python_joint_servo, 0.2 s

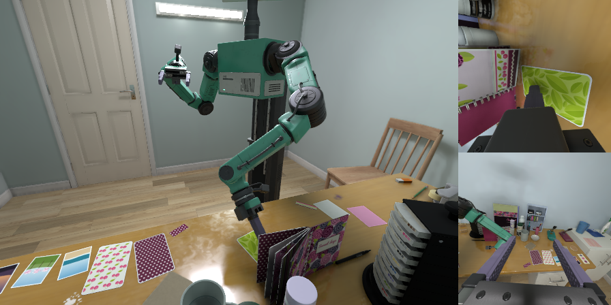R joints -11 27 18 141 -98 67 -36, 379 -72 439, 58 78 -25, 81 -58 7, 80. L joints 48 44 -89 72 -153 81 -138, 398 372 16, 10 69 -72, -11 -71 -70, 0. Torso joints 846. Camera 788 608 482, -66 -65 -37, -71 71 0
right.servo_j([-0.193, 0.471, 0.322, 2.463, -1.706, 1.165, -0.630])
right.gripper.move(0.080)
left.servo_j([0.830, 0.763, -1.547, 1.257, -2.662, 1.413, -2.405])
left.gripper.move(0.000)
torso.move(0.846)

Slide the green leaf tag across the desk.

right.servo_j([-0.187, 0.473, 0.320, 2.461, -1.707, 1.166, -0.625])
left.servo_j([0.807, 0.774, -1.506, 1.276, -2.680, 1.424, -2.421])
